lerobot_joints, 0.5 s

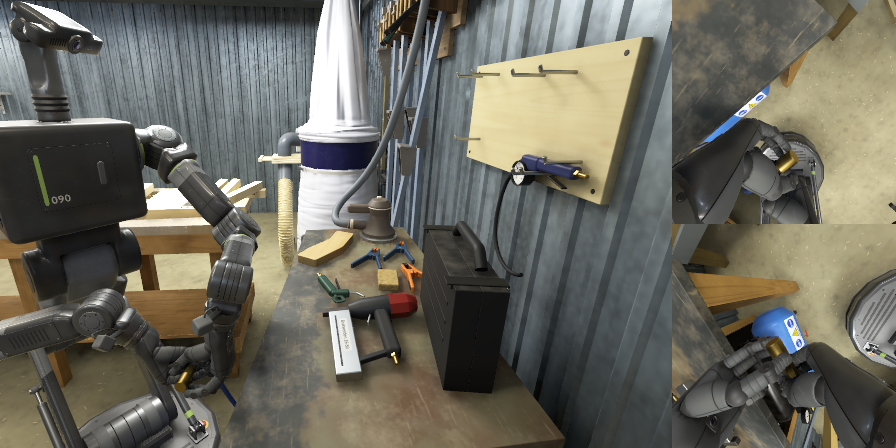R joints 21 18 -49 104 -156 58 -14, 444 56 8, 50 85 -17, 9 -25 -97, 0, tips 17 57 118, 25 59 125, 5 42 119, -11 44 56, -22 42 51. L joints 53 10 -53 65 62 -94 76, 464 -2 11, -62 -52 -58, -52 -28 81, 31, tips 15 -24 124, 23 -70 126, 6 -70 125, -10 -40 66, -22 -39 60. Torso joints 309. Camera 1043 -242 522, -61 72 -33, 76 64 0
{"right_j1.pos": 20.5, "right_j2.pos": 17.5, "right_j3.pos": -49.0, "right_j4.pos": 103.8, "right_j5.pos": -155.6, "right_j6.pos": 58.2, "right_j7.pos": -13.9, "right_grip.pos": 0, "right_thumb_x.pos": 17.3, "right_thumb_y.pos": 56.8, "right_thumb_z.pos": 117.9, "right_index_x.pos": 24.9, "right_index_y.pos": 59.3, "right_index_z.pos": 125.3, "right_middle_x.pos": 4.9, "right_middle_y.pos": 42.4, "right_middle_z.pos": 118.5, "right_ring_x.pos": -10.6, "right_ring_y.pos": 43.6, "right_ring_z.pos": 55.5, "right_little_x.pos": -21.9, "right_little_y.pos": 41.8, "right_little_z.pos": 50.7, "left_j1.pos": 53.1, "left_j2.pos": 10.2, "left_j3.pos": -53.0, "left_j4.pos": 65.1, "left_j5.pos": 61.7, "left_j6.pos": -94.1, "left_j7.pos": 76.3, "left_grip.pos": 33, "left_thumb_x.pos": 15.0, "left_thumb_y.pos": -23.8, "left_thumb_z.pos": 124.4, "left_index_x.pos": 23.4, "left_index_y.pos": -70.4, "left_index_z.pos": 125.7, "left_middle_x.pos": 6.1, "left_middle_y.pos": -70.1, "left_middle_z.pos": 125.3, "left_ring_x.pos": -9.7, "left_ring_y.pos": -40.3, "left_ring_z.pos": 66.3, "left_little_x.pos": -21.6, "left_little_y.pos": -39.1, "left_little_z.pos": 60.0, "t1.pos": 309.4}

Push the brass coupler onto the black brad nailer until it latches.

{"right_j1.pos": 20.6, "right_j2.pos": 17.5, "right_j3.pos": -49.0, "right_j4.pos": 103.8, "right_j5.pos": -155.6, "right_j6.pos": 58.4, "right_j7.pos": -13.9, "right_grip.pos": 0, "right_thumb_x.pos": 19.6, "right_thumb_y.pos": 77.2, "right_thumb_z.pos": 104.3, "right_index_x.pos": 19.9, "right_index_y.pos": 38.9, "right_index_z.pos": 116.9, "right_middle_x.pos": 4.6, "right_middle_y.pos": 37.4, "right_middle_z.pos": 115.2, "right_ring_x.pos": -10.8, "right_ring_y.pos": 43.8, "right_ring_z.pos": 55.2, "right_little_x.pos": -21.4, "right_little_y.pos": 41.7, "right_little_z.pos": 51.0, "left_j1.pos": 53.1, "left_j2.pos": 10.2, "left_j3.pos": -52.9, "left_j4.pos": 65.1, "left_j5.pos": 61.7, "left_j6.pos": -94.1, "left_j7.pos": 76.3, "left_grip.pos": 33, "left_thumb_x.pos": 15.1, "left_thumb_y.pos": -23.2, "left_thumb_z.pos": 124.4, "left_index_x.pos": 23.4, "left_index_y.pos": -70.7, "left_index_z.pos": 125.9, "left_middle_x.pos": 6.1, "left_middle_y.pos": -69.9, "left_middle_z.pos": 125.6, "left_ring_x.pos": -10.5, "left_ring_y.pos": -40.6, "left_ring_z.pos": 65.9, "left_little_x.pos": -21.1, "left_little_y.pos": -39.4, "left_little_z.pos": 59.7, "t1.pos": 309.4}
